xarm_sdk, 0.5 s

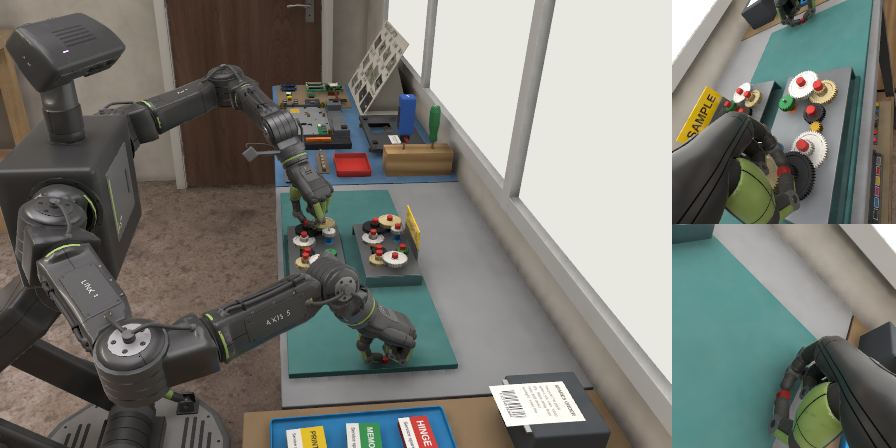R 578 -325 10, -1 0 -100, 99 17 -1, 2, tips 18 34 106, 19 57 108, 6 45 63, -10 43 56, -22 42 51. L 469 60 66, -1 0 -100, -65 76 0, 1, tips 18 -34 107, 19 -56 109, 7 -44 63, -10 -42 56, -22 -41 51. Base. Camera 402 -1081 715, 10 87 -49, 99 -10 2
right.set_servo_cartesian([577.8, -325.1, 10.1, -179.5, 0.1, 99.9])
right.set_gripper_position(16)
right.move_thumb(18.3, 33.9, 106.3)
right.move_index(19.2, 56.7, 107.9)
right.move_middle(6.3, 44.7, 62.6)
right.move_ring(-10.2, 42.8, 55.7)
right.move_little(-21.9, 41.7, 51.0)
left.set_servo_cartesian([468.6, 60.1, 66.0, 179.7, -0.3, -139.7])
left.set_gripper_position(11)
left.move_thumb(18.3, -34.2, 106.9)
left.move_index(18.7, -56.4, 108.7)
left.move_middle(6.7, -44.5, 63.4)
left.move_ring(-9.7, -42.2, 56.3)
left.move_little(-21.7, -41.2, 51.3)
base.move(0.0, 0.0, 0.0)

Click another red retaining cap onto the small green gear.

right.set_servo_cartesian([578.1, -325.4, 9.0, -179.4, 0.1, 99.9])
right.set_gripper_position(0)
right.move_thumb(19.0, 39.0, 103.7)
right.move_index(19.5, 52.2, 105.0)
right.move_middle(6.3, 44.7, 62.5)
right.move_ring(-10.5, 42.2, 55.9)
right.move_little(-21.5, 41.7, 51.2)
left.set_servo_cartesian([468.9, 59.8, 68.4, 179.9, -0.3, -139.7])
left.set_gripper_position(0)
left.move_thumb(20.6, -54.0, 94.8)
left.move_index(22.4, -37.7, 95.0)
left.move_middle(6.7, -44.5, 63.3)
left.move_ring(-9.8, -42.1, 56.8)
left.move_little(-21.1, -40.7, 51.9)
base.move(0.1, -0.1, 0.0)
